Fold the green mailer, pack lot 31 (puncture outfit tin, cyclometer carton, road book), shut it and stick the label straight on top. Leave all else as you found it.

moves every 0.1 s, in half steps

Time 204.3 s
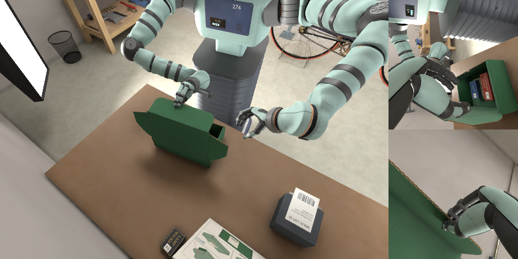C556 R482630364459525412489403478000t513535604i517545605m505545606e436620431 L534632338448585492520503402034t513484605i518437605m504438605e607568366

R497470503519500491500
hold
R499496502i500481490m502487493
hold
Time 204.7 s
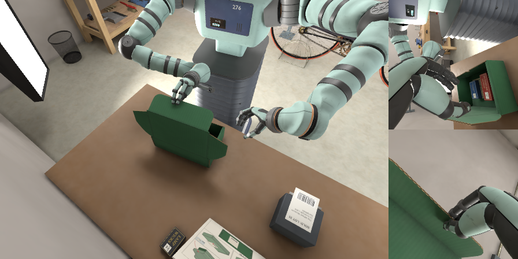C556 R482628364459531414487405473000t512536603i516545605m500545606e434618431 L534632338448585492520503402034t513484605i518437605m504438605e607568366

hold
Rt504528483m504486492
Rt502515493i500490496m503492496
Rt500501500i499500500m499500500
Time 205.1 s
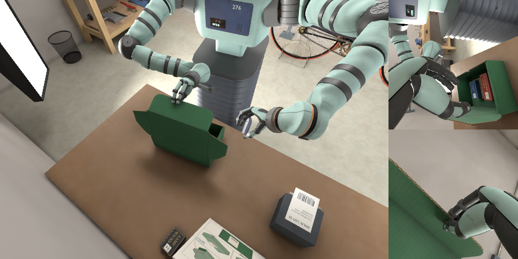C556 R482628364459530414487405473000t512535604i517545605m502545606e434618431 L534632338448585492520503402034t513484605i518437605m504438605e607568366

Rt500499500i500501500m499501500
Rt500499500i500502500m499502500
Rt500499499i500502499m499502499
Rt500498499i500502499m499502499
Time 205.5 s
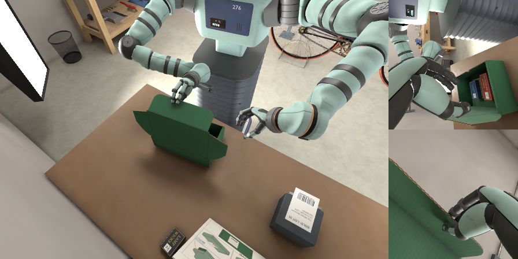C556 R482628364459531414487405473002t512533604i517548605m500548606e435619431 L534632338448585492520503402034t513484605i518437605m504438605e607568366

R499496504t500491500i500509500m499510499
R499496504t501486501i501514500m500513499
Rt501485501i501514500m502513500
hold
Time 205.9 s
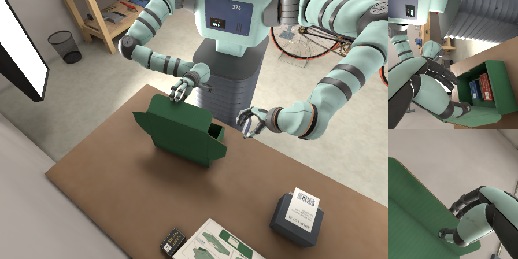C556 R482628364459530414487405473029t512520604i517562605m501561605e434618431 L534632338448585492520503402034t513484605i518437605m504438605e607568366

Ri500503500m503503500
hold
hold
hold
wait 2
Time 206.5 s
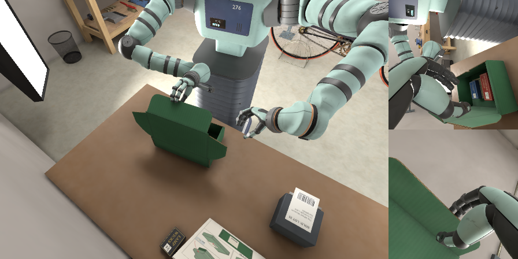C556 R482628364459530414487405473034t512516604i517563605m503563605e434618431 L534632338448585492520503402034t513484605i518437605m504438605e607568366

R504490522506498502500 L498498501
R515478556513492504500e480504521 L496498501498500501500
R509474565524484509500e461476527 L494498500
R488480544538474513500 L494498500
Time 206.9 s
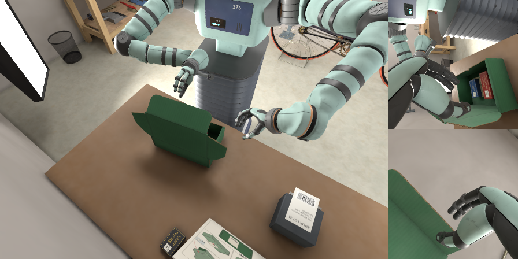C556 R484625374466541416494410458034t512516604i517563605m503563605e430617435 L533632337447584491520502402034t513484605i518437605m504438605e606568365

R474486526548468515500 L492500500498500499500
R469488520551466516500 L492502498498500501500
R471490521552468515500 L494500498498500501500
R471490521554468515500 L494500498498500501500
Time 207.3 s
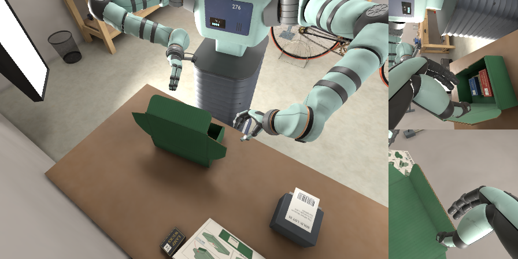C556 R478624378479568430519433428034t512516604i517563605m503563605e417586444 L532633336447584490519501402034t513484605i518437605m504438605e605569365

R474488520554468515500e484366579 L494498498498500501500
R474488520552466515500e499386577 L494498498498500501500
R472492517550464514500e505410570 L494500498496500501500
R471498513545460517500e512426553 L494502498
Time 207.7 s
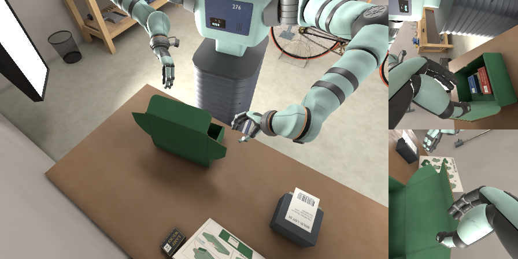C556 R471624383483588456546468418034t512516604i517563605m503563605e415561461 L530634335446583488519498402034t513484605i518437605m504438605e604570364

R468498503529452516500e517442536 L494498498
R462506494508444517500e513462520 L494500498498500501500
R458514488496440515500 L494500498
R458516486491438516500 L494498498498500501500
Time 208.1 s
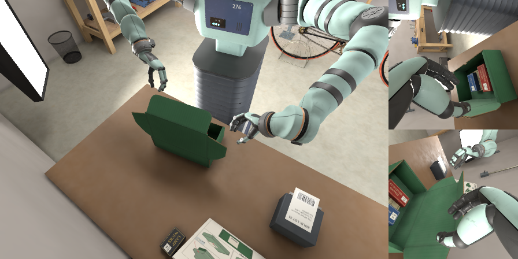C556 R462626381491589454580480444034t512516604i517563605m503563605e418551467 L529634334445583487519497402034t513484605i518437605m504438605e603570364

R458518486491438516500 L494500498
R458518486491440516500e509504467 L495500496498500501500
R458518486491440516500e494530469 L495500496
R458518488492440514500e486546469 L494500498498500501500
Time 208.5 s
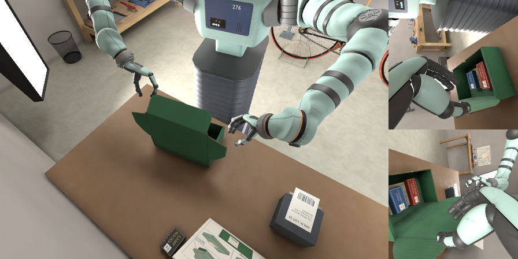C556 R453630377503584446599489488034t512516604i517563605m503563605e419553461 L527635333445582486519496402034t513484605i518437605m504438605e602571363

R456516488492440514500e485556465 L494500500
R456518488491440516500 L494500500498500501500
R456518486489440516500 L494500498
R459516484489440516500 L497498497498500501500
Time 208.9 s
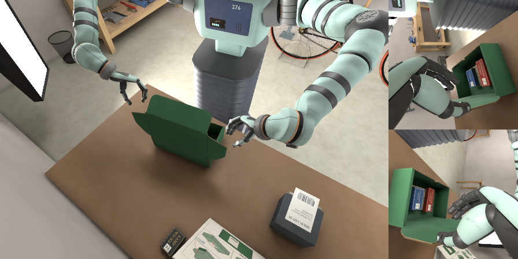C556 R443635373519581445594501535034t512516604i517563605m503563605e418563453 L526635332444581485519495402034t513484605i518437605m504438605e601571363

R470510489492456512500 L498500499
R488502497496480505500 L499498502
hold
R501496502
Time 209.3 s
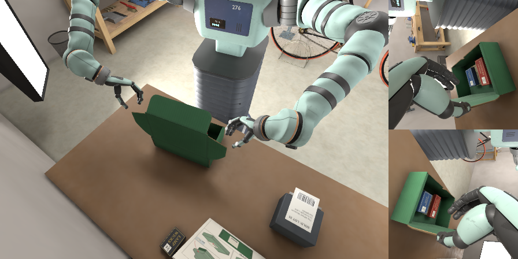C556 R440636372524581447587505548034t512516604i517563605m503563605e419566447 L525636332444581484519494402034t513484605i518437605m504438605e601571363

hold
hold
hold
hold
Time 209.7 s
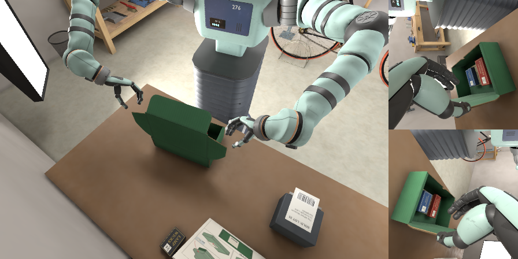C556 R440636372524581447588506548034t512516604i517563605m503563605e420566447 L525636332444581484519494402034t513484605i518437605m504438605e600571363

R503496505
hold
hold
hold
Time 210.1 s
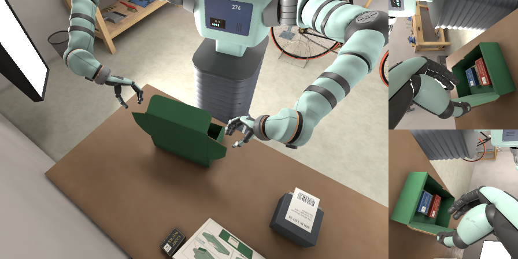C556 R440636372524581447588506548034t512516604i517563605m503563605e419566447 L525636332444581484519494402034t513484605i518437605m504438605e601571363

R506514485502498501500t500502500i501498500m500498500 L487514494500502500500t500496500i500503500m500503500
R511532470t500505500i501496500m500495500 L473532486502504499500t500494500i500505500m500505500
R508540463502498499500 L467540483i500505500
R507536467502498499500t500504500i500496500m500495500 L471536484501502498500t500495500i500505500m499505500
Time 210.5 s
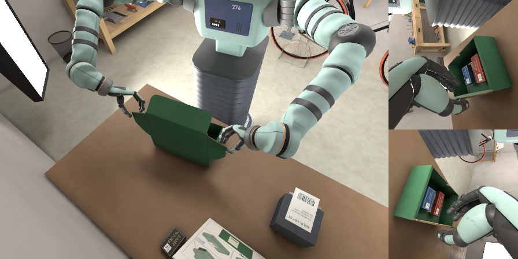C556 R442642366525582448587504549027t513520604i518560605m503559605e422572440 L520642329444582487517496402025t513479605i518441605m504442605e593577361

R507520483t500503500i500496500m500495500 L483520493t500496500i500505500m499505500
Rt500503500i500496500m500495500 Lt500496500i500505500m500505500
Rt500503500i500496500m500495500 Lt500496500i500506500m500505500
Rt500504500i500496500m500495500 Lt500496500i500506500m500505500
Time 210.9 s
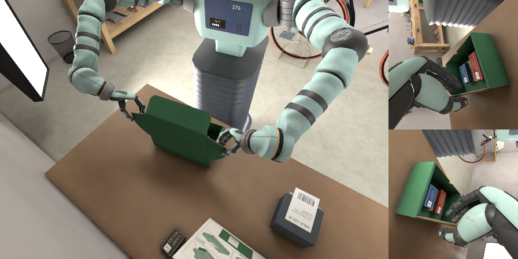C556 R442645364526582449587504550018t513523604i518555605m503553605e424575437 L518645328444582487517495402013t513474605i518448606m503448605e590579360

Ri500496500m500495500 Lt500496500i500506500m500505500
Rt500504500i500496500m500495500 Lt500495500i500506500m500505500
Rt500504500i500496500m500495500 Lt499500500i500506500m500500499
Rt500504500i500496500 Lt500498499m500502499
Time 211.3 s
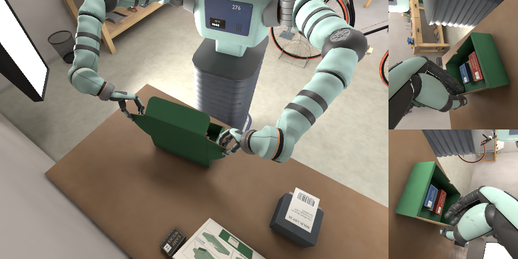C556 R442645364526582449587504550011t512526605i518550605m503549606e424575437 L518645328445582487517495402008t512473605i518455606m503450605e590579360

Rt500499500i500496500m500500499 Lt501487495i499507496m500505497
Ri500496500 Lt503476490i499513492m501509496
Ri500496500 Li499511493
Ri500495500 Lt503478490i499511494m501511495
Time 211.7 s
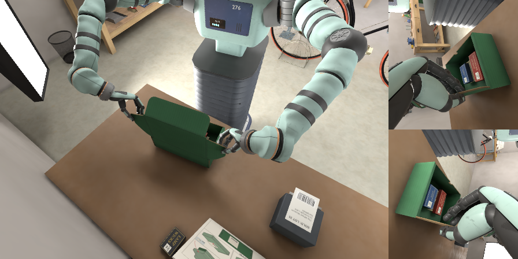C556 R442645364526582449587504550009t512525605i518546605m503549605e424575437 L518645328444582487516495401001t513468603i518459603m504451605e590579360

Ri500495500 Lt503476489i497512494m500512495
R503496505500502500500t501513497i499494497m501497499 L501496504500498500500t504475488i499514493
R508500515498516499500t500503500i500498500m500499501 L504498514499484502500t506474486i501515491m500511494
R516502525498530499500t500501500 L509500525499470504500t506473486i499516491m500513494
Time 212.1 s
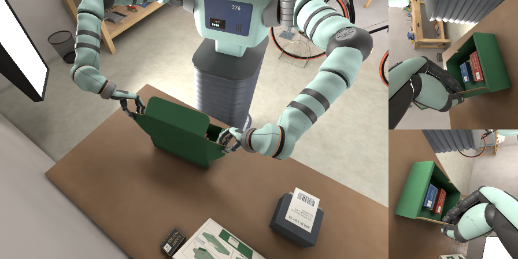C556 R443645365521582446591504542005t512528604i518542605m503549605e422574440 L518645329445582483524496403000t511468603i517459603m504452605e592579360

R521502529498534499500t502511496i499492497m500496498e479474538 L509500534497464503500
R524500525496534499500t504523490i498484492m501492495 L507500533499464502500
R525500522496536499500i498486493m501493496 L503500532499464502500i499514493
R526500518497536497500t504521492 L497500532499462504500
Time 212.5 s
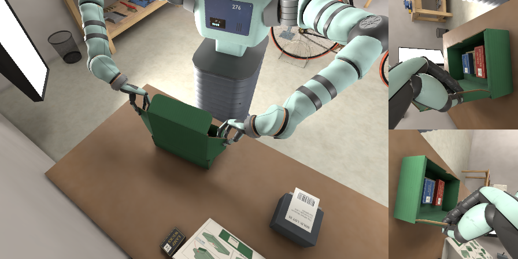C556 R448646370506580441599504516001t511530603i517539604m504548604e418568450 L520646336451580467550495413000t510468603i517460603m501453605e604574363

R529498516497536497500t504521491m500493497 L495498532499464504500
R531498515496536499500t504523490i498487493 L493500531499464504500
R532500511496534499500t505525488i498485492m500493497 L488500530498464506500
R531500507496534499500t505528486i498483490m500493496 L486500529498464506500t506475488i499513493m503508495
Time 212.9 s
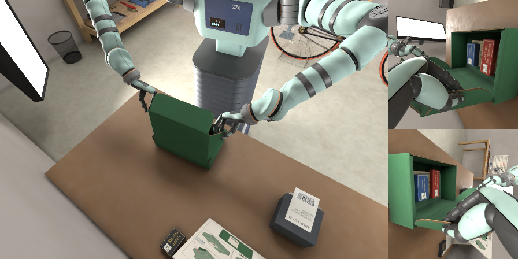C556 R454647373491579439599502488000t512530603i518539604m504545604e416565455 L518646342459579454572497431000t512468603i518459604m502456604e608570365

R531498500496534499500m500494497 L482500528499466504500t506472486i498516491m503508495
R532498498494536498500t505529485i497481489m500493497 L480500526499466504500
R532498497494536498500i498481489m500494498 L480500521501464504500
R533498495497534497500 L476498520499464504500t504473486
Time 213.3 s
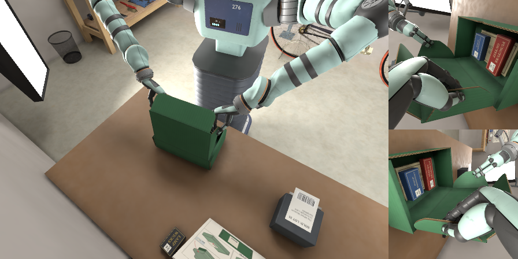C556 R460647372476577442592500461000t512531603i518539604m504544604e416566454 L513647347471578444588500453000t514467604i518458605m505457603e602564366

R532498490497534497500 L474498518499466504500
R527500491494532500500 L479502517496470505500
R519508507484514506500 L496512522485486508500
R512516522473496513500i497479488m500497498 L511520526474502511500i498519489m499505497
